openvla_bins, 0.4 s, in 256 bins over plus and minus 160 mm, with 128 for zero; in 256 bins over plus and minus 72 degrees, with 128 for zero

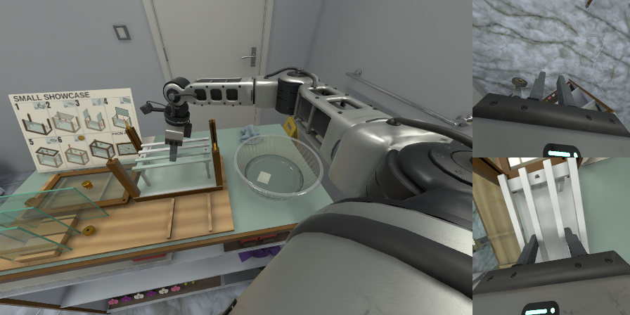R -211 -19 550, -30 73 62, -16 -68 72, 51. L -544 416 -27, -19 86 48, -79 -42 45, 24. Base. Head -40 44. Camera 506, 0 -72 -69

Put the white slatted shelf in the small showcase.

128 129 129 128 128 128 96 128 128 128 128 128 128 55 128 128 128 128 128
